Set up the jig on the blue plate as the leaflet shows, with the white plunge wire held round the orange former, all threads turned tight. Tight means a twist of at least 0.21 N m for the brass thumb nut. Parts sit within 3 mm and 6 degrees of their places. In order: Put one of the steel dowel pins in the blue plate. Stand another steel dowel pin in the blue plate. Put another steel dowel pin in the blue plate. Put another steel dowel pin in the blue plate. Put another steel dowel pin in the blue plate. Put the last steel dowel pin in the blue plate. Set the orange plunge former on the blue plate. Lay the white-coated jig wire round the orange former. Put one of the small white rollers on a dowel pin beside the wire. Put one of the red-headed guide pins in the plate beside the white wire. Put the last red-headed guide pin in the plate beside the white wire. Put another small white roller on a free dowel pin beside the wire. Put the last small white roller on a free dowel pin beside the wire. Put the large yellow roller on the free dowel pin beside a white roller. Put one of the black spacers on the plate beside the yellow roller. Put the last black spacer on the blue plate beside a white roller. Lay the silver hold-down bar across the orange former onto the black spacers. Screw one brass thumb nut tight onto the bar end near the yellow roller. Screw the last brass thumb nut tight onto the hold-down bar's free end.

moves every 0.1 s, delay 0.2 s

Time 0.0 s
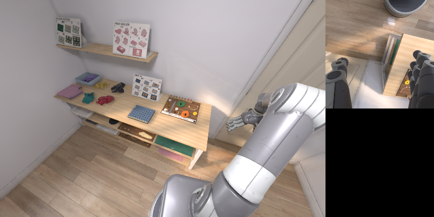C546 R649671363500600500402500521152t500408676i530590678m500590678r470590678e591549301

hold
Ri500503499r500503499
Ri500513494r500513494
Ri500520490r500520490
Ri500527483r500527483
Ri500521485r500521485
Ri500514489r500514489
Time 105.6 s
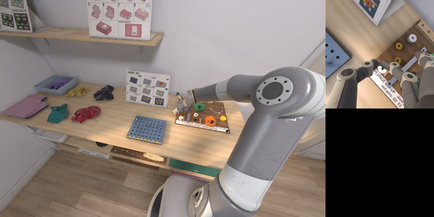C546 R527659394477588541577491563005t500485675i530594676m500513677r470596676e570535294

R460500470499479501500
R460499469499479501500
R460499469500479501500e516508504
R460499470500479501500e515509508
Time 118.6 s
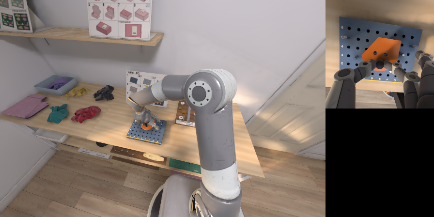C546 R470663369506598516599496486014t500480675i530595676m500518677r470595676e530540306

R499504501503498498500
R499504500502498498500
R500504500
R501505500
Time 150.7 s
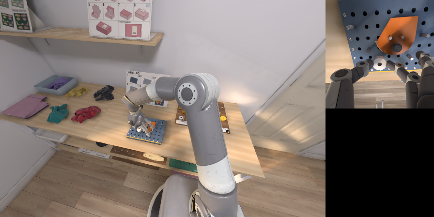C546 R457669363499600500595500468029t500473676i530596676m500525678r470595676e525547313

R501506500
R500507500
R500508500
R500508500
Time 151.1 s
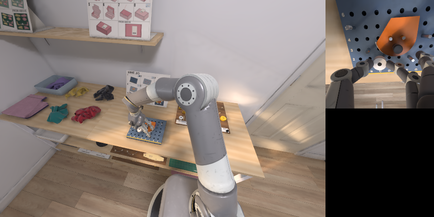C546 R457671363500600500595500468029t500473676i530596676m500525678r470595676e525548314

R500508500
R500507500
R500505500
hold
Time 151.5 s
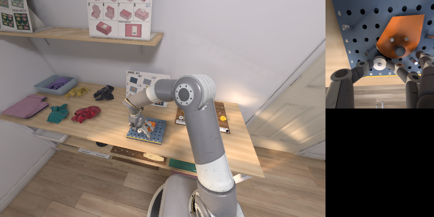C546 R457674363500600500595500468029t500473676i530596676m500525678r470595676e524549316

hold
hold
Rt500505498m500493498
Rt500499500m500499500
Rt500498500m500501500
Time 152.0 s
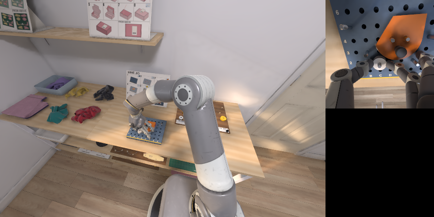C546 R457675363499600500595501468029t500472676i530596676m500525678r470595676e524550316

Rt500497500m500502500
Rt500497500m500504500
hold
Rt500498500i500512494r500512494
Ri500519489r500517491
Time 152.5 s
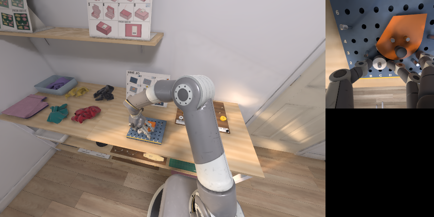C546 R457675363499600500595501468036t500469676i530596676m500529678r470595676e524550316

Ri500519488r500517490
Ri500516489r500516489
R500492500i500511491r500514490
R501478500i500507494r500510492
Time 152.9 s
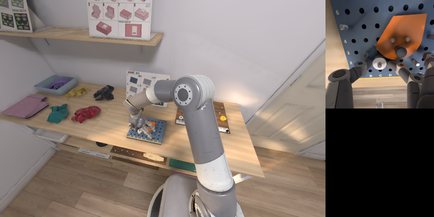C546 R457675363499600500595501468039t500468676i530617663m500530678r470614665e524550316

R508470503t500509500i500503497m500491500r500505495
R519472510501501499500t500502499m500497499r500502498e515488490
R531480518502502498500t500506499i500503498m500492498r500501499e518490493
R539489523503502498500t500505500i500504496m500495500r500504496
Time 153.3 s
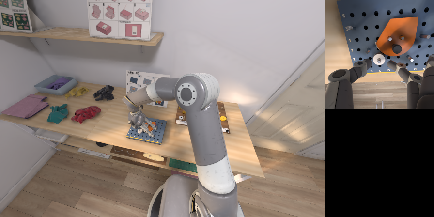C546 R461664365500600501594500467030t500472676i530621661m500525678r470621660e528545311

R544495525503502498500t500504500m500497501r500504496
R546498525503503498500t500504500m500497501
R546500526503503498500i500501499m500497499r500504496
R546499527503503497500t500506498i500495504m500491497r500501499
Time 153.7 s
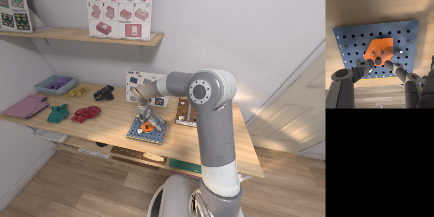C546 R477661374502600505593500464023t500475676i530624658m500521678r470620661e535542309

R546499527503503497500t500501500i500501500m500498500r500505496
R546500526503503497500t500503499i500498502m500495499r500503497e516501502
R546500526504503497500t500499501i500502498m500501501r500505495
R547500526504503498500i500501499m500504501r500505496
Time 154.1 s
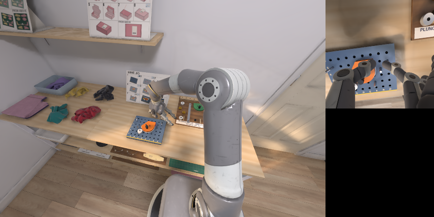C546 R498661386506599509592498460014t500479675i530623658m500516677r470620661e542542310

R546499526503502498500i500502498r500505496
R546499526503503497500m500503501
R546499527504503497500r500503497
R545499527504503497500
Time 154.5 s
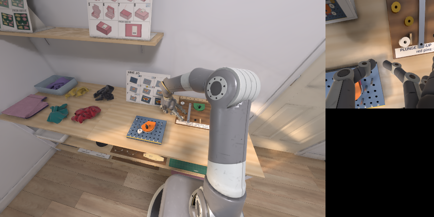C546 R519661398510599514590497456018t500478676i530624657m500519678r470623659e548543311

R546500526503503497500e514508509
R546500526503503497500e515509509
R547500526504503497500e514509509
R546499526504503497500
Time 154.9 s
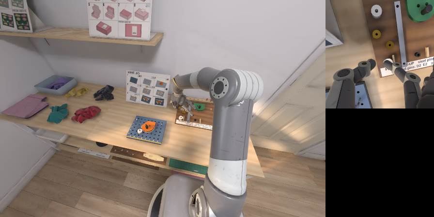C546 R539661410515597517588495452018t500478676i530624657m500520678r470624657e554546315

R545499527503503497500
R546500527503503497500
R546500526504503497500
R547499526504503497500
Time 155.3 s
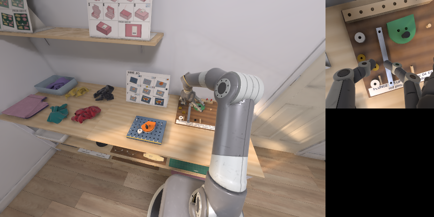C546 R563661423520596521585494447018t500478676i530624657m500520678r470624657e559552320

R546499526503503497500
R546500527503503497500
R545500527504503497500
R545499526504503497500e515524513
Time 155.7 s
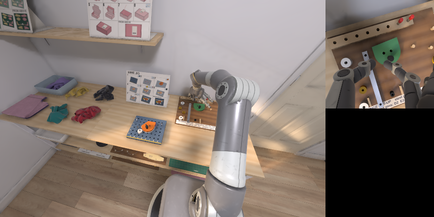C546 R581660434525594524582493444018t500478676i530624657m500520678r470624657e565560326

R545501525504503497500e515527515
R542505524503502497500e512530515
R533512520503502497500e509529514
R521519513
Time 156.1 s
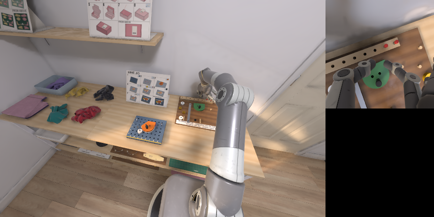C546 R603661447530591527579492440018t500478676i530624657m500520678r470624657e571573333

R510518506
R503508502501500499500
hold
hold
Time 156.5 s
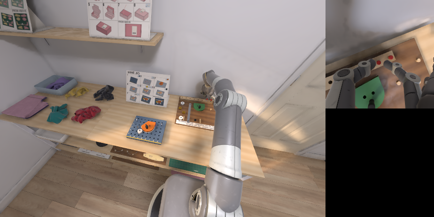C546 R610668450532591528578492438018t500478676i530624657m500520678r470624657e573580336

R499501500
hold
hold
R500500499
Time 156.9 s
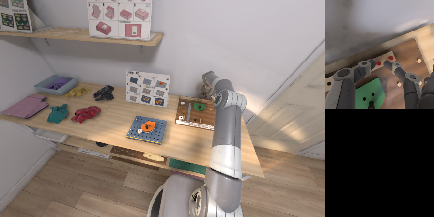C546 R609668450532590528578491438018t500478676i530624657m500520678r470624657e573580336

hold
hold
hold
R500504500
R500508500
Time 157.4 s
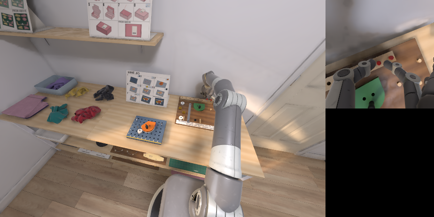C546 R609668450532590528578491438018t500478676i530624657m500520678r470624657e573580336

R500511501
R500509501
R500507500
R500504499t500504500m500496500
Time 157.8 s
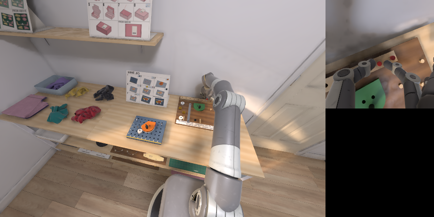C546 R609672450532590528578491438018t500478676i530624657m500520678r470624657e573582337

Rm500495500
R501500500t500504500m500495500
Rt500504500m500495500
Rt500501500m500498500
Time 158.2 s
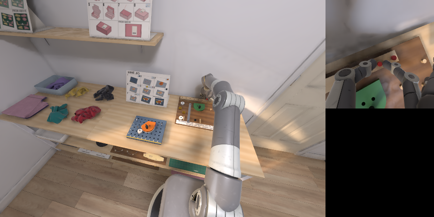C546 R609673450532590528578491438011t500481676i530624657m500516678r470624657e573582337

Rt500503499i500499501m500495498r500499501
Rt500506497i500495504m500489495r500493506
Rt500509496i500493506m500485493
Ri500492506m500486494r500492506
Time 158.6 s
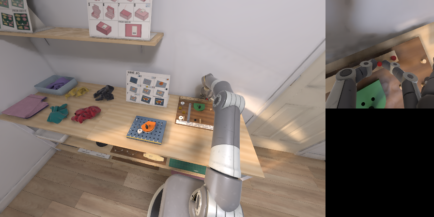C546 R609673450532590528578491438008t500482676i530623658m500514678r470623659e573582337

Ri500492506r500492506
R500498500i500492506r500492506
R499485500i500492505r500492505
R497472499500499500500i500492505r500492505
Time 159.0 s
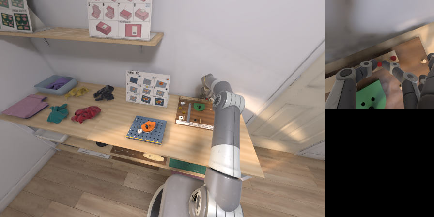C546 R609673450532590528578491438007t500483675i530613666m500513678r470613666e573582337

R488468492500494500500i500492505r500492505
R477473484500488500500i500492505r500492505
R467482477500483500500i500492504r500492504
R459490473499480500500i500491504e504460470
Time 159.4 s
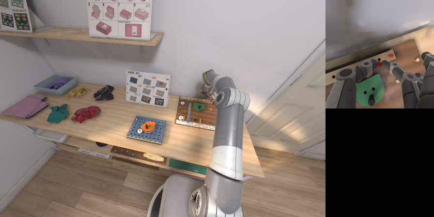C546 R604661447530590532584492446007t500483675i530603672m500513678r470603673e572570331

R456496472499478501500
R455498471500477501500r500497501
R454499470500477501500
R454499471499476501500
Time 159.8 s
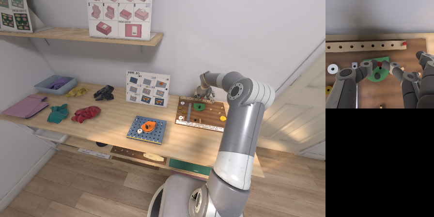C546 R582658433516590541598491481007t500483675i530595676m500513678r470596676e573554318

R455499471499476500500
R455499471499477500500
R455499472499477501500
R455499472499477501500e513494484
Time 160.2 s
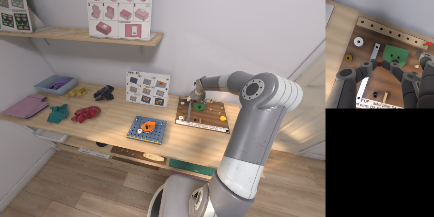C546 R564658422504590543599490512007t500483675i530595676m500513678r470595676e574545308

R455499472499477501500
R455498472500476501500
R455499472499476501500
R455499473499477501500
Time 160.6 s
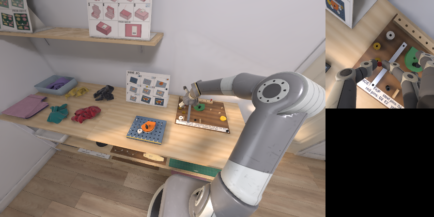C546 R544657409488590542588490546007t500483675i530595676m500513678r470595676e578542301

R454499473499477501500
R454499472499476501500
R455499473499476501500e515509504
R455499474499477501500e513511507
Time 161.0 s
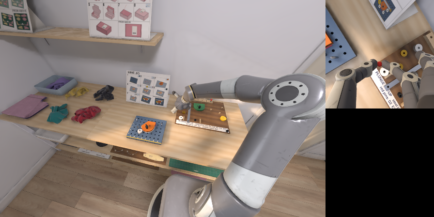C546 R520656395473590533563490577007t500483675i530595676m500513678r470595676e581542299

R454499473499477501500
R454498473499477501500
R454498472499476501500
R454499472500476501500
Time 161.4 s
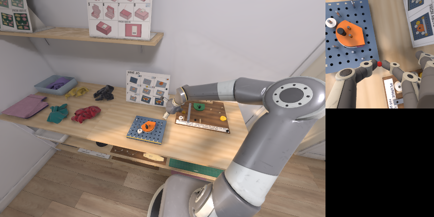C546 R502656384464590523536491593007t500483675i530595676m500513678r470595676e584546302

R454499473500477501500
R454499473499477500500e494516523
R456501474499478500500e491517525
R459505476500480501500
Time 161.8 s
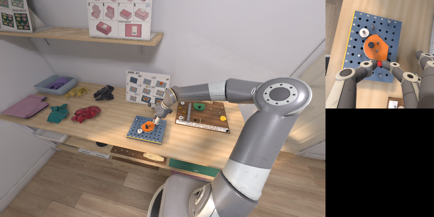C546 R482655371458590508500491600007t500483675i530595676m500513678r470595676e582551311

R467513480500483501500
R475521485500487500500
R487526493
R496525498
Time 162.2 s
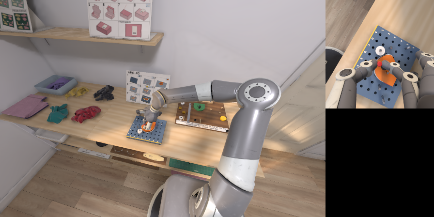C546 R467661362458590497474491596007t500483675i530595676m500513678r470595676e575558321

R501515500500500501500
R501505500
R501500500500500500500
hold
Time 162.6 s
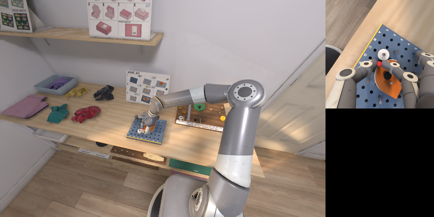C546 R465668361457590496473491596007t500483675i530595676m500513678r470595676e574561324

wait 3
R500499500
hold
hold
R501499500
hold
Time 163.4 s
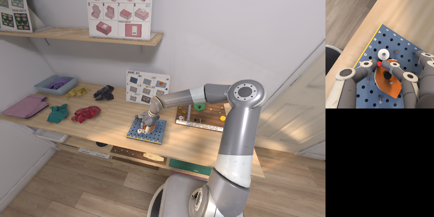C546 R466668361457590496473491596007t500483675i530595676m500513678r470595676e574561324

hold
R499501500
R499503500
R499504500
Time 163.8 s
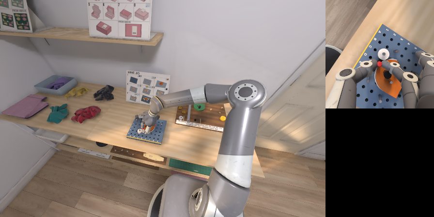C546 R466668361457590496473491596007t500483675i530595676m500513678r470595676e574561324

R500504500
R500504500
R500505500
R500506500
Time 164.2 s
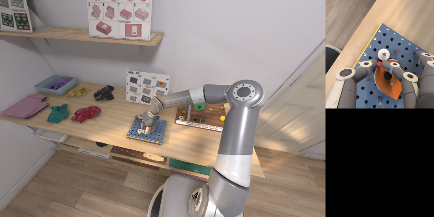C546 R465670361457590496473492596007t500483675i530595676m500513678r470595676e573562325

R500506500
R500504500
hold
hold
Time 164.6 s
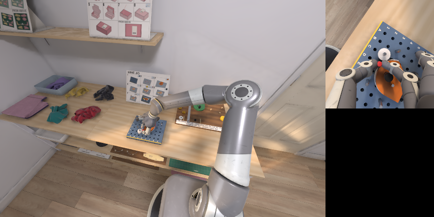C546 R465672361457590496473492596007t500483675i530595676m500513678r470595676e573563326

hold
Rt500504499m500493498
Rt500500501m500499500
Rt500498500m500501500
Rt500498499m500502499
hold
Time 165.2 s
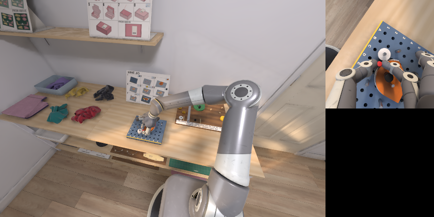C546 R465672361457590496473492596010t500482676i530595676m500515678r470595676e573563326

Rt500499500i500502499m500502500r500502499
Ri500507497r500507497
Ri500518490m500502501r500518490
R502492500i500520488r500520488e504500498
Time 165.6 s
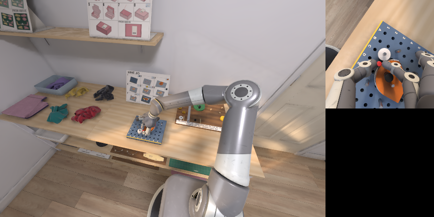C546 R465672361457590496473491596013t500480675i530597675m500517678r470597675e573563326

R504479502500501500500i500519488r500517488e508494492
R513473507500504500500t500498500i500513491m500502500r500512491
R525478514500508500500i500507494r500508494
R536486520500512500500i500503497r500505496
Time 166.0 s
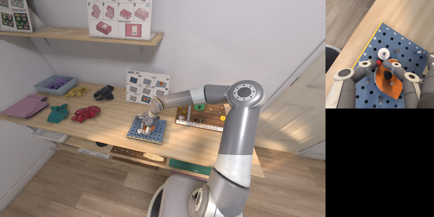C546 R468665363457590497475491597015t500480675i530621660m500518678r470619661e576560322

R543493523499514500500i500503497r500502498
R546497524499515500500i500503497
R546500525500515500500r500503497e521497484
R546500525500515500500i500503497r500503497
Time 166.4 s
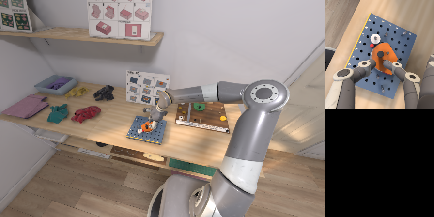C546 R483661371457590504493492599018t500478675i530621660m500519678r470622660e585555313

R546500525500516500500i500503497
R546500525500515500500
R546500525500515499500i500503497r500503497
R546500526500516499500i500503497
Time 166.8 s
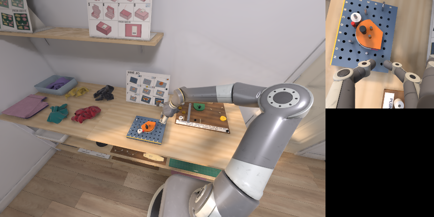C546 R507661384459590515519492598018t500478675i530619662m500519678r470620661e593554307

R545499525500515500500i500503497r500503497e510500491
R546499525501515500500i500507494r500503497e510502493
R546500526501516499500r500503497e506500494
R545500526500516499500i500508493r500503497e504501497
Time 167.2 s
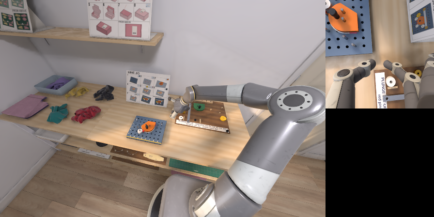C546 R527661396464590524542492591018t500478675i530618663m500519678r470618663e597554302

R545500525500515500500i500503497r500503497e503501498
R546500525500515500500e503502499
R546499525501515499500r500505496e502503501
R546500526501515499500
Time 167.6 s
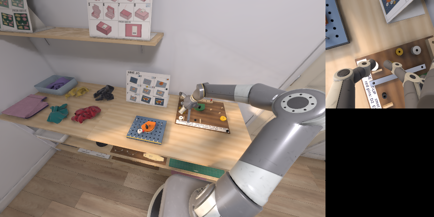C546 R545661406470590531560493580018t500478675i530625657m500519678r470616664e599555302

R545500526500516500500r500506495
R545500525500516500500r500505496
R545499525501515499500r500504496
R545499526501515499500
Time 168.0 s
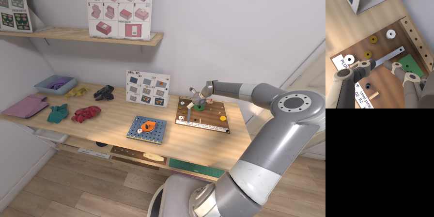C546 R569660419479590537579493561018t500478675i530625657m500519678r470621660e599558304

R545499526500515499500e501511512
R545500526500516499500
R546500526501516499500
R545499526501515499500
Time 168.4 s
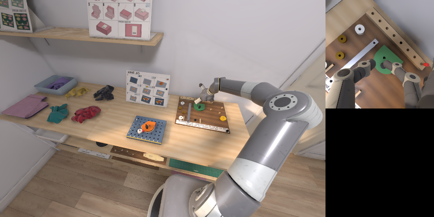C546 R589661430489591541591492541018t500478675i530625657m500519678r470624657e600563309

R545499526501515499500
R543502525501515500500
R541505524500514500500
R533512519500511499500
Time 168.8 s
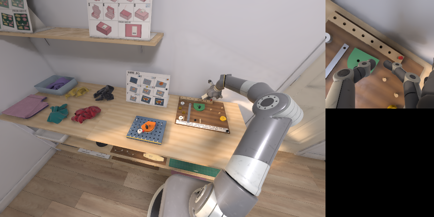C546 R607660440497590543597492522018t500478675i530625657m500519678r470624657e599572318

R520519512501507499500
R509518506501504499500
R503509502
hold
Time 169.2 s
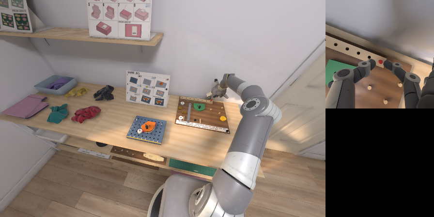C546 R620667447503591542599493508018t500478675i530625657m500519678r470624657e598581324

R500499500
hold
hold
R499504500
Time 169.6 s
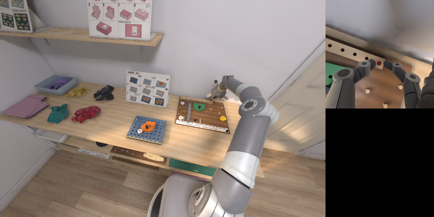C546 R620668448504590543599492507018t500478675i530625657m500519678r470624657e597581324

R500508500e503505500
R500511500e504507501
R500510500
R500507500
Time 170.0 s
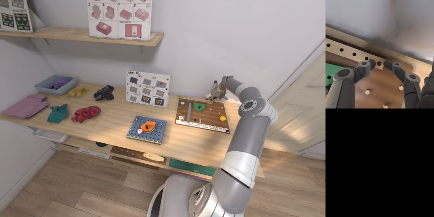C546 R620670448504590543599492507018t500478675i530625657m500519678r470624657e598583324

R500505500t500503500m500496500
Rt500504500m500495500
Rm500495500
Rt500504501m500495500
